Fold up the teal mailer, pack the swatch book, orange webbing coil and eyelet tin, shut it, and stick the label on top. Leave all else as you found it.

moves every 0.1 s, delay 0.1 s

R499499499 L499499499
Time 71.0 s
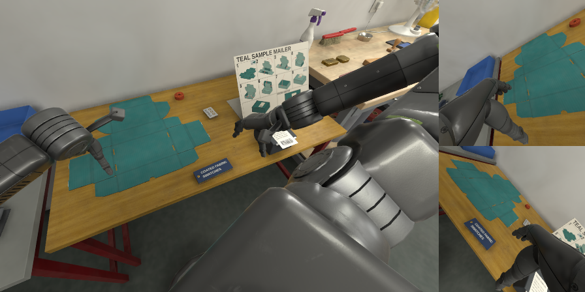C552 R527616343500600500431500572096t515488623i521606624m504606625r487607622l472604602e599514308 L417609323500600500569500428096t515512623i521394624m504394625r487393622l472396602e391568238 E456550

E509500
E531499
E562499
E594498
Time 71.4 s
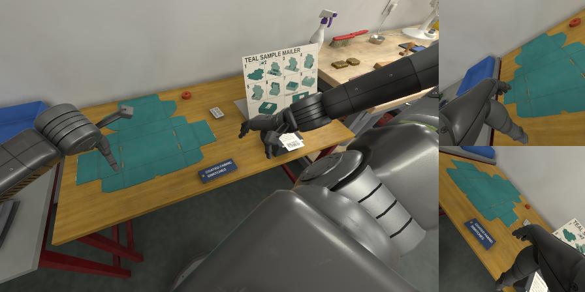C552 R545616337500600500443500582096t515488623i521606624m504606625r487607622l472604602e610514291 L433609335500600500557500418096t515512623i521394624m504394625r487393622l472396602e394568256 E465550

E621498
E638497
E642497
E634497
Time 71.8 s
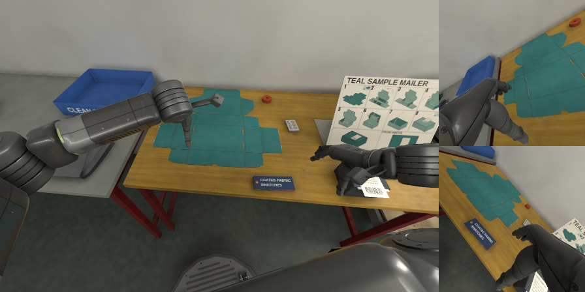C551 R592616302500600500491500600096t515488623i521606624m504606625r487607622l472604602e627514230 L494610354500600500509500400096t515512623i521394624m504394625r487393622l472396602e420569305 E494549

E614498
E584498
E549499
hold
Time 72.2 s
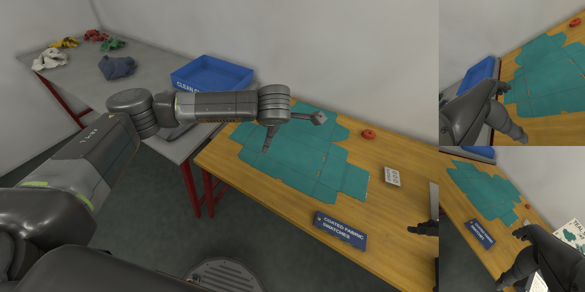C551 R614616257500600500533500594096t515488623i521606624m504606625r487607622l472604602e616515177 L547610346500600500467500406096t515512623i521394624m504394625r487393622l472396602e459569331 E519549

hold
hold
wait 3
R499500500 L499501500
R500505500e500514493 L500506500e503525496
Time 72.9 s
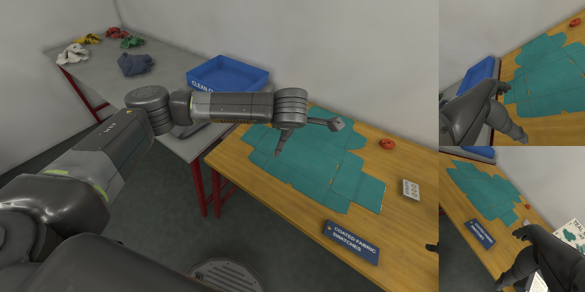C551 R614616255500600500535500594096t515488623i521606624m504606625r487607622l472604602e615515175 L549610345500600500465500406096t515512623i521394624m504394625r487393622l472396602e461569332 E520549

R501514501e500531486 L500515500e506550493
R500522501499500500500e501537490 L499523500e508561491
R500527501498500501500e503532499 L499525501500500500500e509560489
R499527501498500501500e504525505 L499523501e510555488
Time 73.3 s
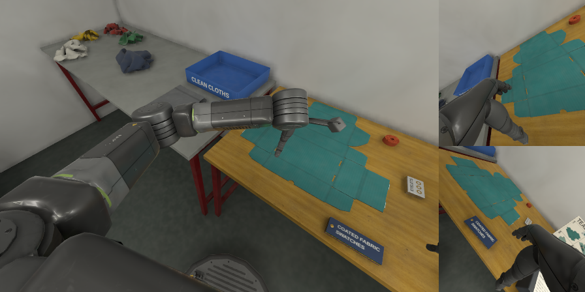C552 R614617253500600499535501594096t515488623i521606624m504606625r487607622l472604602e615522170 L548611343500600500465500406096t515512623i521394624m504394625r487393622l472396602e463585326 E520549

R499523502e502519507 L499519500e512551488
R499513501499500500500e498509505 L499509500e514541489
L498500500e511524491
R499499500
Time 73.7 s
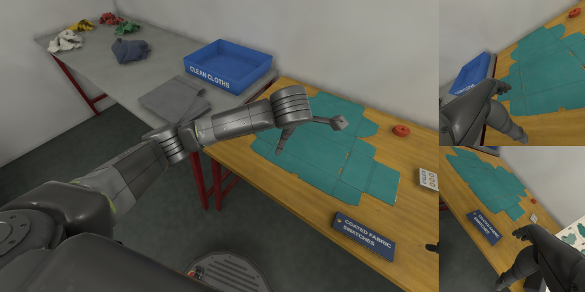C553 R613617250499600497535503594096t515488623i521606624m504606625r487607622l472604602e614518169 L547609340500600499465499406096t515512623i521394624m504394625r487393622l472396602e467594318 E520549

L499499500
hold
hold
R498495519
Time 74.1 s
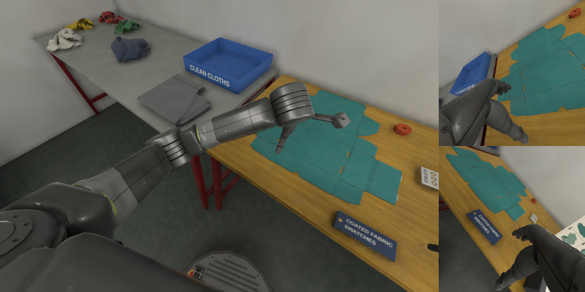C553 R613617251499600497535503594096t515488623i521606624m504606625r487607622l472604602e614518169 L547608340500600500465500406096t515512623i521394624m504394625r487393622l472396602e467595318 E520549

R497490537
R497489545
R497489545
R496489545
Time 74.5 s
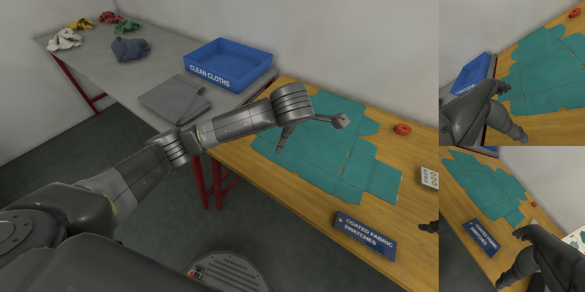C553 R612613268498600497535504594096t515488623i521606624m504606625r487607622l472604602e624529178 L547609340500600500465500406096t515512623i521394624m504394625r487393622l472396602e467595318 E520549

R496488545
R497488544
R497488544e511590537
R496489544
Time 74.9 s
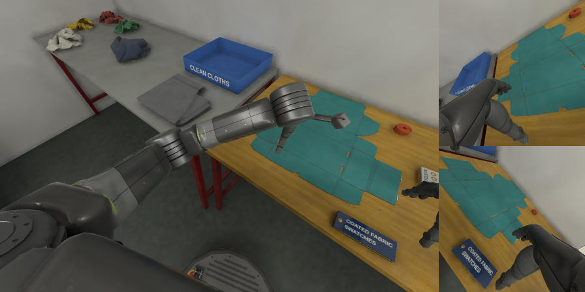C553 R611608287498600497535504594096t515488623i521606624m504606625r487607622l472604602e632562191 L547609340500600500465500406096t515512623i521394624m504394625r487393622l472396602e467595318 E520549

R495489541
R496493525
R497497509
hold
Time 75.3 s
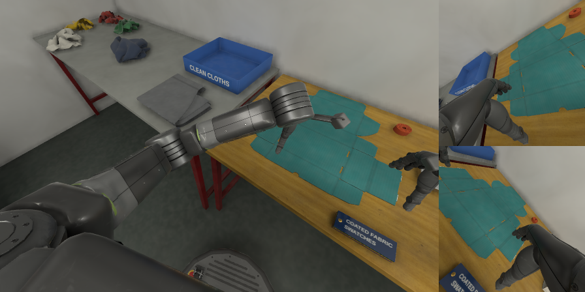C553 R611606298498600497535504594096t515488623i521606624m504606625r487607622l472604602e631577205 L547609340500600500465500406096t515512623i521394624m504394625r487393622l472396602e467595318 E520549

hold
hold
hold
R498498501
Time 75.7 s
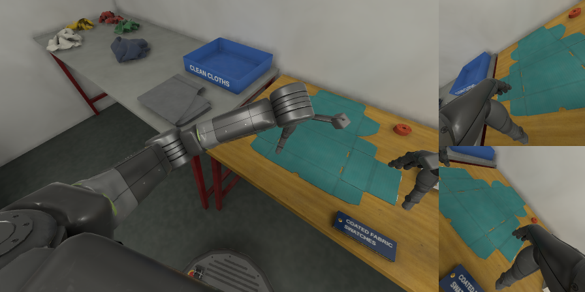C553 R611606298499600497535503594096t515488623i521606624m504606625r487607622l472604602e631577206 L547609340500600500465500406096t515512623i521394624m504394625r487393622l472396602e467595318 E520549

hold
R498498499
hold
hold
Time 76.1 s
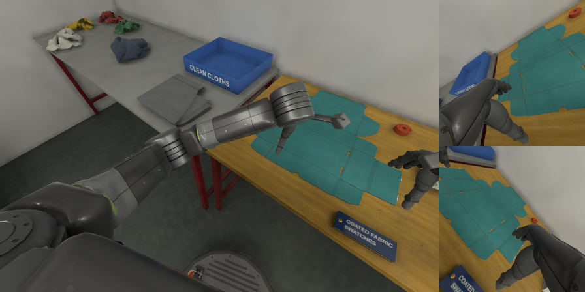C553 R610606298499600497535503594096t515488623i521606624m504606625r487607622l472604602e631577206 L547609340500600500465500406096t515512623i521394624m504394625r487393622l472396602e467595318 E520549

hold
B500501496
B501504483
B503508465
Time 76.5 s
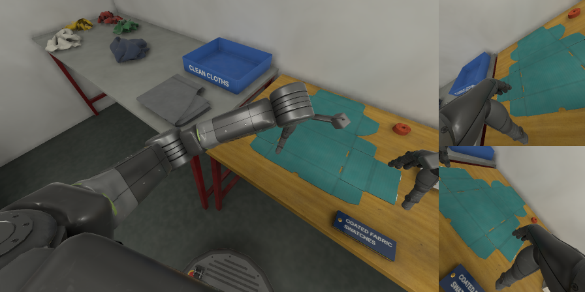C553 R610606298499600497535503594096t515488623i521606624m504606625r487607622l472604602e631577206 L547609340500600500465500406096t515512623i521394624m504394625r487393622l472396602e466595318 E520549

B505511450
B505514440
B505515437
B505514441
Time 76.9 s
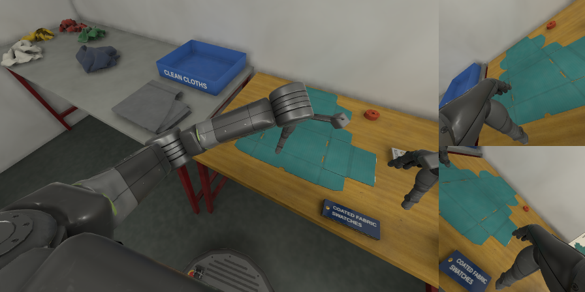C553 R610606298499600497535503594096t515488623i521606624m504606625r487607622l472604602e632577208 L547609340500600500465500406096t515512623i521394624m504394625r487393622l472396602e465595317 E520549

B505511449
R500499500 B503508462
B502505478
hold
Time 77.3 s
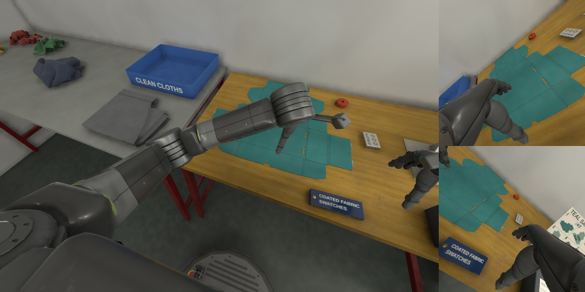C553 R611606298499600497535503594096t515488623i521606624m504606625r487607622l472604602e631577205 L547609340500600500465500406096t515512623i521394624m504394625r487393622l472396602e467595318 E520549

hold
hold
hold
E498499
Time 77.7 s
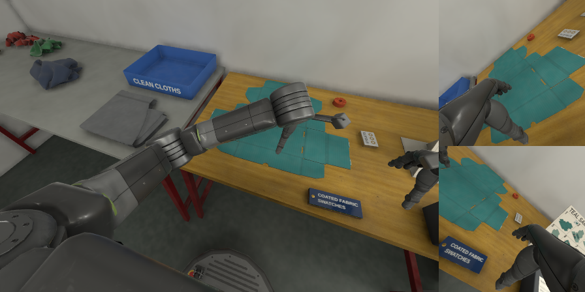C553 R610606298499600497535503594096t515488623i521606624m504606625r487607622l472604602e631577206 L547609340500600500465500406096t515512623i521394624m504394625r487393622l472396602e467595318 E520549

E481492
E454480
E427468
E416463
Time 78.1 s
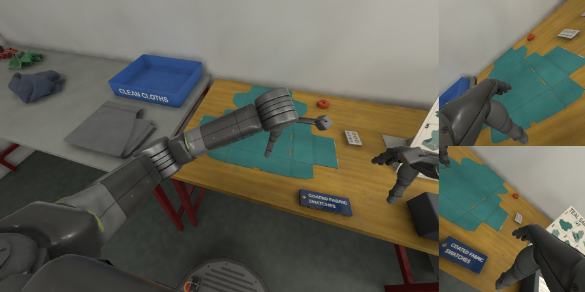C549 R598607313499600497520503598096t515488623i521606624m504606625r487607622l472604602e633579226 L529610345500600500480500402096t515512623i521394624m504394625r487393622l472396602e453596311 E511545

E426468
hold
hold
hold
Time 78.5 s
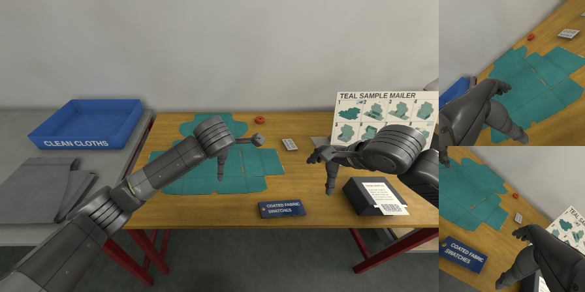C543 R574609334500600497495503600096t515488623i521606624m504606625r487607622l472604602e630581258 L499612348500600500505500400096t515512623i521394624m504394625r487393622l472396602e434598295 E497539

hold
hold
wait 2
R485503493501499500500t500504501i500497501m500496500r500496500l500497502 L481504512499500500500t500497501i500503501m500504500r500504500l500503502e481491502
R471508488i500495501m500495500r500495500 L463509524498501500500t500491501i500509501m500509500r500510500l500507504e468488500
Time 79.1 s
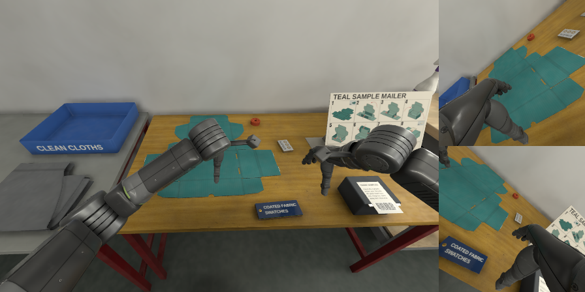C543 R571610334500600497493503600096t515489623i521605624m504605625r487606622l472604603e628582259 L496613349500600499506499400096t515511623i521395624m504395625r487394622l472396603e430597295 E496539

R464510486501499500500t500504501m500495500r500495500l500497502 L454511529497501500500t500488501i500511501m500512500r500512500l500509504e469493496
R464510486502498500500t500506500i500494500m500495500r500495500l500496502 L455511530497501499500t500488500i500512500m500512500r500512500l501509504e475496494
R466511486m500495500r500495500 L457511529497501499500t500489500i500511500m500512500r500512500l501508503e480498495
R469512486501498500500t500510502i500495501m500497500l500497501 L458510528498501500500t500488500i500511500m500512500r500512500l500509502e486500495
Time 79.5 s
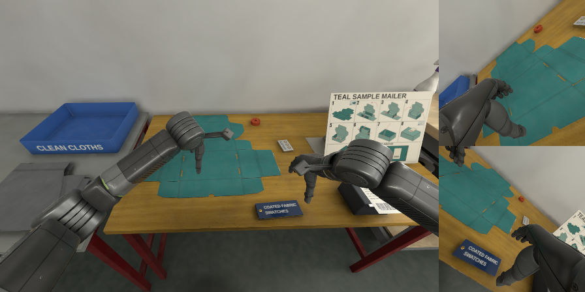C543 R558614329500600499492501600088t515495624i521598625m504599625r488599622l472599605e623591264 L479618361500600495504495400074t515498624i521409626m504408625r488408622l472406607e420595293 E496539

R480518491t500501500i500499500m500498500l500501500 L457511529498501500500t500487500i500511500m500512500r500512500l500511501
R493524496l500499500 L456511529498501500500t500496500i500501500m500501500r500505500l500506500
R499527498 L456511528498501500500t501485498i500507499m500503499r500504500l500505500
R500526499i500501500 L457511528498501500500t500498500i500505500m500504500r500503500l500503500
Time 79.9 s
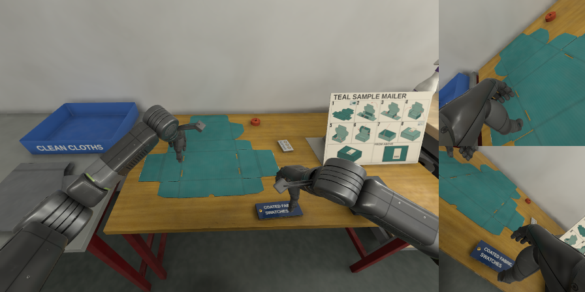C543 R551623326500600500490500600083t515498625i521596625m504597625r488597622l472597606e621596263 L461623373500600490502490400053t515486624i521418626m504418625r488420622l473418609e415593293 E496539

R500516499l501498501 L457511529498501500500t500499500l500503500
L458510529498501500500t500496500i500503500m500501500
L457511529497501500500t500501500i500500499m500501500
L461512526i500499500
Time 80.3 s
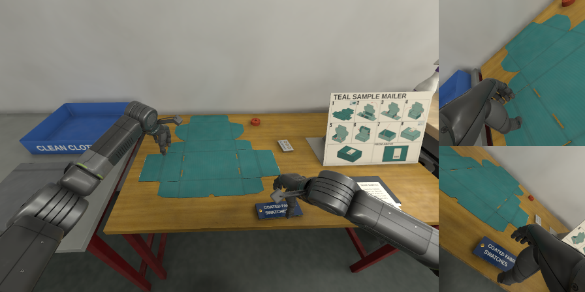C543 R552629326500600500490500600084t515497624i521596626m504597625r488597622l473595607e621597262 L440629388500599485500485401041t516479624i521425625m504422625r488423622l473421609e417586296 E496539

Rl500501500 L476520516499500500500
L492527505
R500499499l500502499 L500525499
L500518498
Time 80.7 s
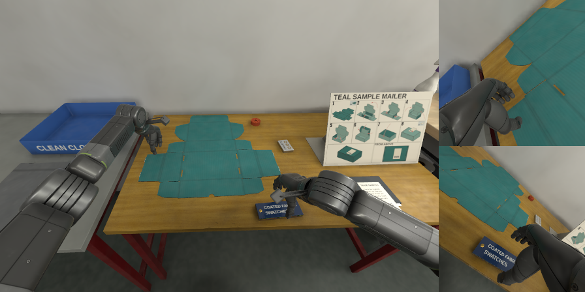C543 R552629326500600500490500600084t515497624i521596626m504597625r488597622l473596606e621597261 L434639392500599484500484401044t515483624i521423625m504423625r488423622l473421609e422585298 E496539

L500513499
L500509499
Rl499503499
L500500499
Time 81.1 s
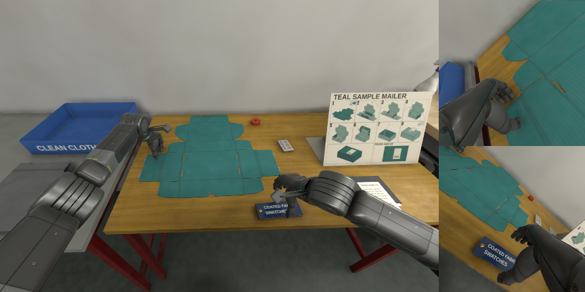C543 R552629326500600500490500600084t515497624i521596626m504597625r488597622l473594607e621597261 L434644392500599484500484401044t515483624i521423625m504423625r488423622l473421609e424587298 E496539

hold
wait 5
L499501498
L499502498
hold
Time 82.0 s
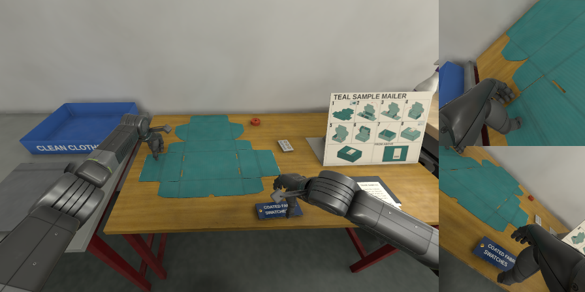C543 R552629326500600500490500600084t515497624i521596626m504597625r488597622l472597606e621597262 L434644392500599484500484401044t515483624i521424625m504423625r488423622l473421609e424587298 E496539

hold
Li500501500 E491504
E467515
L500502498 E434529
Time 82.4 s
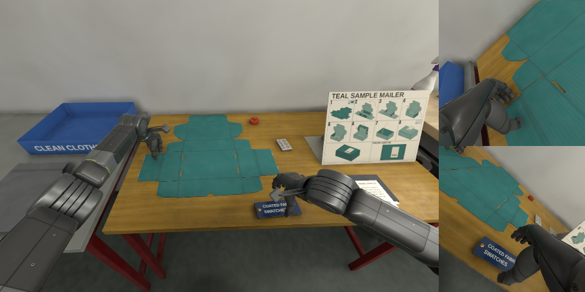C544 R547629328500600500486500599084t515497624i521596626m504597625r488597622l472597606e619597267 L427644390501599485504485401044t515483624i521424625m504423625r488423622l473421609e421587295 E494540

E406542
E394548
L500502498i501500500 E403544
E430532
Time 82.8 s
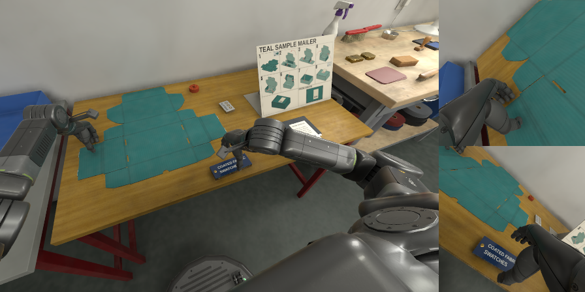C554 R503625340500600500447500585084t515497624i521596626m504597625r488597622l472597606e593593313 L368640348507599487544485411044t515483624i521424625m504423625r488423622l473421609e400583259 E470550

hold
Li500499500
hold
hold
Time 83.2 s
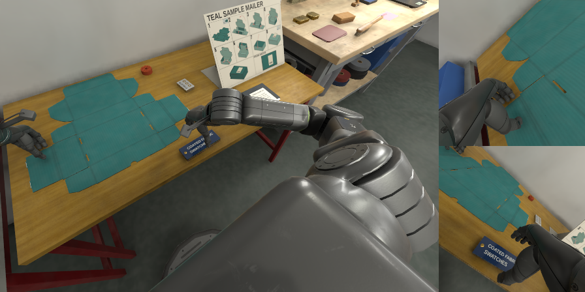C557 R488624340500600500437500577084t515497624i521596626m504597625r488597622l472597606e582592325 L353639331509599488555485418044t515483624i521424625m504423625r488423622l473421609e397581247 E462554

Li500499501
hold
Rt500501500
R500507499t500502500r500497500l500498501
R500519499501501500500t500510501i500496501m500497500 Li500498500
R500525499t500502500i500498500
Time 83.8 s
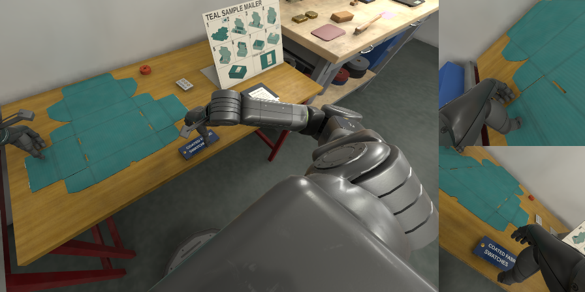C557 R488628341500600500437500578080t515501625i521595626m504596625r488595622l472596607e582593324 L353639331509599488555485418044t515483624i521425626m504423625r488423622l473421609e397581247 E462554

R499525499t500506500i500497500m500498500
R500522499t500513500i500494500m500496500
R500519499t500497500i500500499m500499500
R500512500
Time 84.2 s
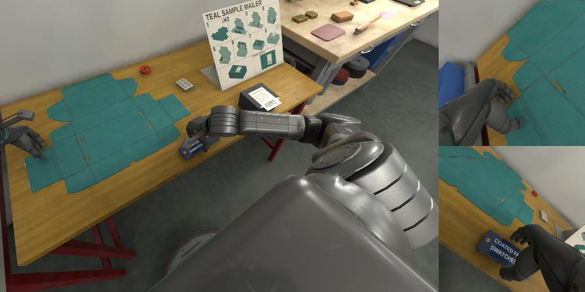C557 R488638341500600500437500578066t515510625i521590626m504592625r488594622l472595607e583596321 L353639331509599488555485418044t515483624i521424625m504423625r488423622l473421609e397581247 E462554

Ri500503500 Li501498500
Rm500501500
hold
Li501497501
hold
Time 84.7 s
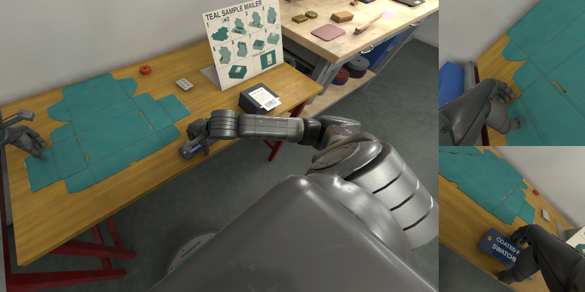C557 R488639341500600500437500578077t515501625i521593626m504593625r488594622l472595607e583597321 L353639331509599488555485418044t515483624i521424626m504423625r488423622l473421609e397581247 E462554

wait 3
Rt500502500i500498500m500497500r500497500l500497501 Li500497500
R501499499t500503500i500496500m500495500r500495500l500496502
Rt500503500m500495500r500495500
Rt500503500i500497500m500495500r500495500l500494501
Rt500503500i500496500m500495500r500495500l500495501 Li500497501
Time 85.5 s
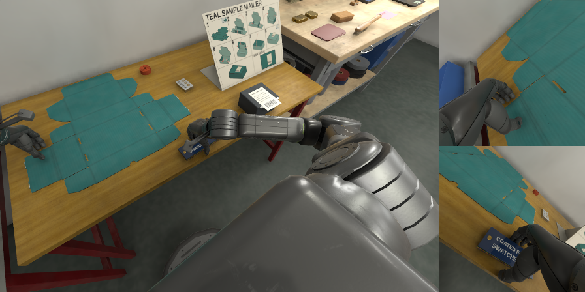C557 R488639341500600500437500578068t515504625i521589626m504587625r488587622l473587610e583597321 L353639331509599488555485418044t515483624i521424625m504423625r488423622l473421609e397581247 E462554

Rt500503500m500495500r500495500l500497500
Rt500503500i500496500m500495500r500495500l500501499
Rt500503500i500496500m500495500r500495500l499503498
Rt500503500i500496500m500495500r500495500l499503498
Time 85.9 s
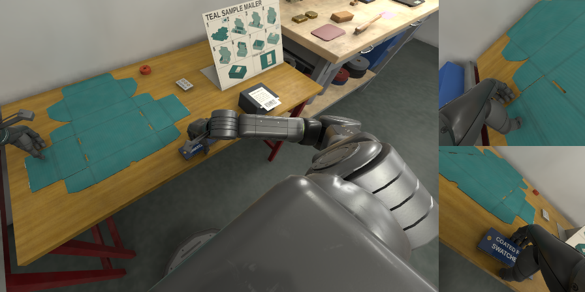C557 R488639341500600500437500578061t515507625i521584626m504582625r488582622l474583611e583597321 L353639331509599488555485418044t515483624i521424626m504423625r488423622l473421609e397581247 E462554

Rt500504500i500496500m500495500r500495500l499503498
Rt500504500i500496500m500495500r500495500l499506498
Rt500504500i500496500m500495500r500495500l499508498 Li500496500
Rt499499500i500495500m499500500r500499500
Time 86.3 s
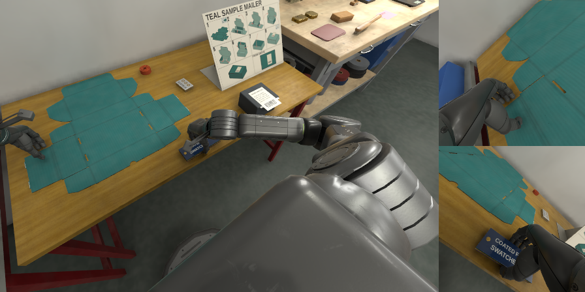C557 R488639341500600500437500578053t516510625i521579626m504577626r488576622l473587610e583597321 L353639331509599488555485418044t515483624i521424625m504423625r488423622l473421609e397581247 E462554

Ri500495500m500501500r500501500
Ri500494500 Li501496500
Rt500505500i500498500m500498500r500499500
Rt501514499i500495499m500496499
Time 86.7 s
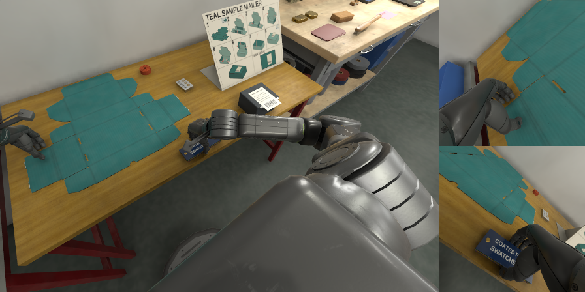C557 R488639341500600500437500578052t515509625i521576626m504577626r488577622l472590609e583597321 L353639331509599487555485418044t515483624i521424625m504423625r488423622l473421609e397581247 E462554

Rt502522497i500491498m500494498r500497499
Rt502523497i500489498m500494499r500497499l500499500
Rt501523497i500486498m500492499
hold
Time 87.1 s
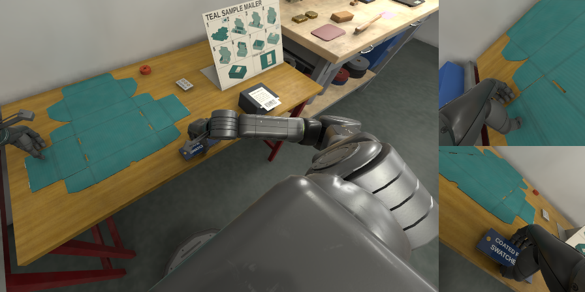C557 R488639341500600500437499578050t516511625i521576626m504576626r488576621l472589609e583597321 L353639331509599487555485418044t515483624i521424625m504423625r488423622l473421609e397581247 E462554

Rl500498500 Li500497501
hold
R500496499
R500487499l500499500
R500478503
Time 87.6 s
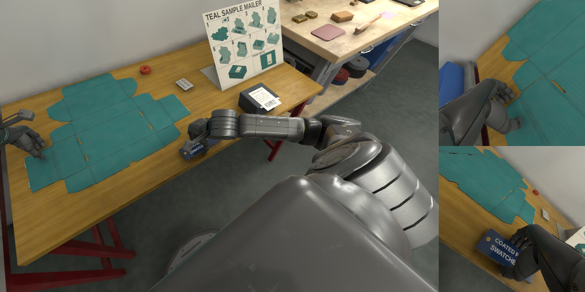C557 R488637340500600500437500578050t516511625i521576626m504576626r488576621l472587609e583596321 L353639331509599488555485418044t515483624i521424625m504423625r488423622l473421609e397581247 E462554

R502476516
R506480530t500523496l500499500 Li501496501
R509489541
R510495547
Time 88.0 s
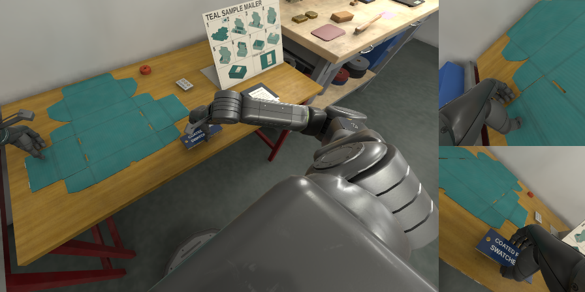C557 R491630355500600500437500578049t516511624i521576626m504576626r488576621l472585609e585590325 L353638331509599488555485418044t515483624i521424626m504423625r488423622l473421609e397581247 E462554

R510498548
R510498548500501500500l500499500
R510498548
R510498548 Li500495500
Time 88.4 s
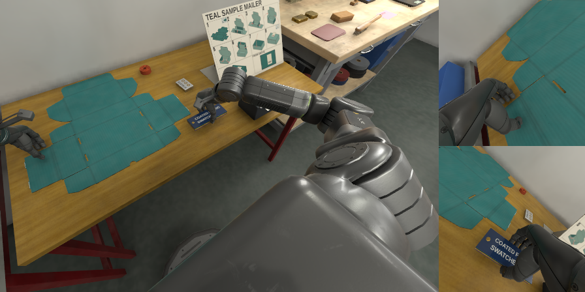C557 R496630376500600499438501578049t516511624i521576626m504576626r488576621l472584609e584587327 L353638331509599488555485418044t515483624i521424626m504423625r488423622l473421609e397581247 E462554

R509500546e492495508
R509503543
R506512527
R503520512
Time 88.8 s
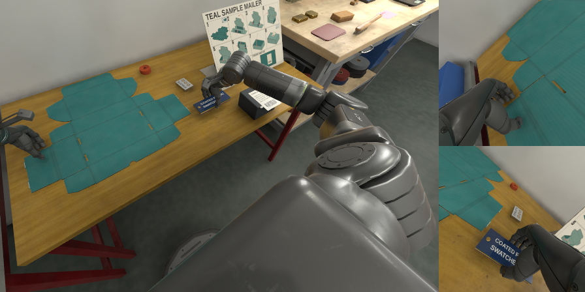C557 R499634391500600499438500578049t516511624i521576626m504576626r488576621l472584609e580586329 L353638330509599487555485418044t515483624i521424625m504423625r488423622l473421609e397582246 E462554

R500520503
R499513500
R500506498 Li501495500
R500501498
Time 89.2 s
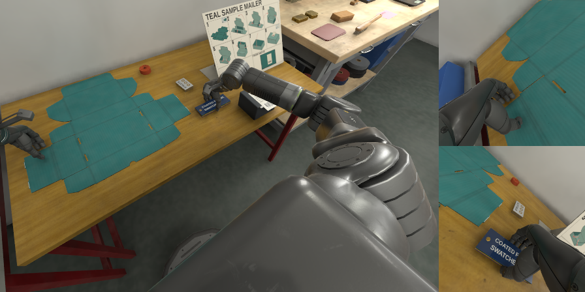C557 R499639392500600500438500578049t516511624i521576626m504576626r488576621l472584609e579588329 L353638330509599487555485418044t515483624i521424625m504423625r488423622l473421609e397582246 E462554

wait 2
Rt499516498i499491498m501494498r500498500l500499500
Rt500505500i500497500m500498500r500499500l500499500
Rt500499500i500501500m500501500r500501500l500501500
Rt500499500i500502500m500502500r500502500l500503500
Rt500499500i500502500m500503500r500503500l500503500
Rt500499500i500503500m500503500r500503500
Rt500495500i500509500m500509500r500508500l500505499
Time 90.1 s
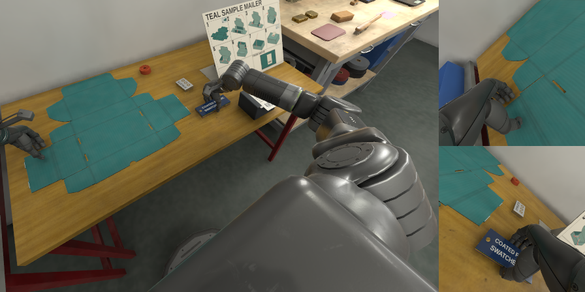C557 R499639392500600500438500578055t516508624i521578626m504578626r487578621l472586609e579588329 L353638330509599487555485418044t515483624i521423625m504423625r488423622l473421609e397582246 E462554

Rt500496500i500509500 Li500496501
Rt500499500i500505500l500502500
Rt499503500m500503500l500498501
Ri500499500
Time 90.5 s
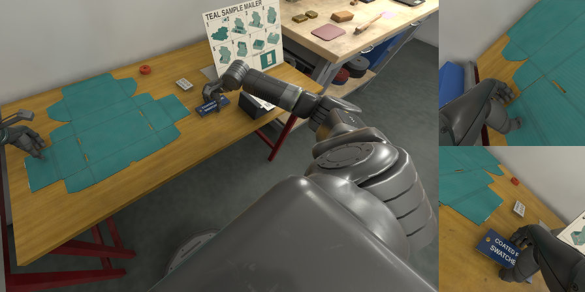C557 R499639392500600500438500578066t516505625i521586626m504586625r487585621l472591609e579588329 L353638330509599487555485418044t515483624i521424625m504423625r488423622l473421609e397582246 E462554

hold
Rt500501500
Li500495501
R500497499m500500499
R500489499m500499500
R498478500
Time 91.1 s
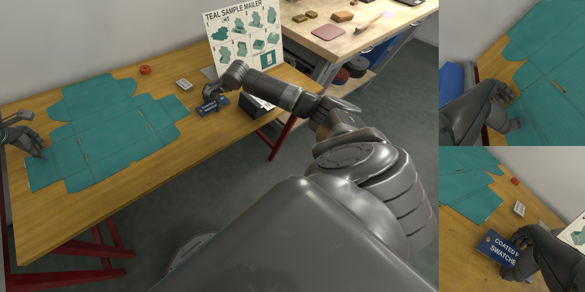C557 R499639392500600500438500578063t515508625i521586626m504587625r487585621l472588609e579588329 L353638330509599488555485418044t515483624i521424626m504423625r488423622l473421609e397582246 E462554

R492469500
R482468500499499499500m500499500
R466477502498499498500
R453490504497499497500 Li501495500
